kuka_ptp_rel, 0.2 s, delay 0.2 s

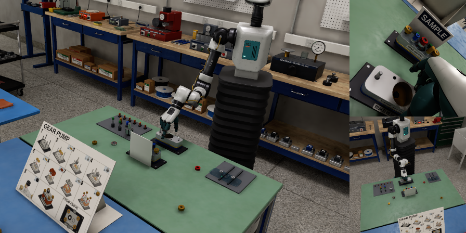R joints 7 12 97 -3 -70 25, 483 -335 72, 1 0 -100, 92 -38 1, 71, tips 15 -12 123, 16 105 124, 6 44 77, -10 40 66, -21 39 60. Torso joints 451. Base. Camera 1999 6 905, -89 -19 -43, -25 96 9

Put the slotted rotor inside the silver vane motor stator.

PTP_REL {A1 0.09, A2 1.09, A3 0.69, A4 1.05, A5 -0.78, A6 0.09}
GRIP(58.7)
SET_thumb({thumb_x -0.1, thumb_y 14.7, thumb_z 2.2})
SET_index({index_x -0.9, index_y -16.9, index_z 2.0})
